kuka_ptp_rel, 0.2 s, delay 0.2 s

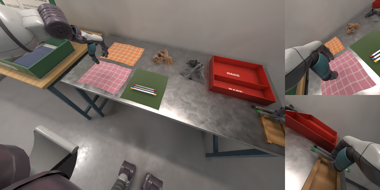R joints 30 84 -25 102 49 -19 36, 688 -578 45, 29 2 -96, 96 5 29, 9, tips 21 43 152, 29 73 154, 6 73 154. L joints 118 96 -95 127 65 -57 39, 568 466 193, -1 0 -100, -100 0 1, 50, tips 21 -23 153, 30 -93 155, 6 -93 154. Torso joints 443. Base. Head 24 57. Camera 198 28 584, 49 22 -84, 41 -91 0

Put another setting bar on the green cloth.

R: PTP_REL {A1 -0.63, A2 0.85, A3 0.66, A4 1.39, A5 -1.59, A6 -0.54, A7 2.47}
R: GRIP(0.0)
L: GRIP(49.8)
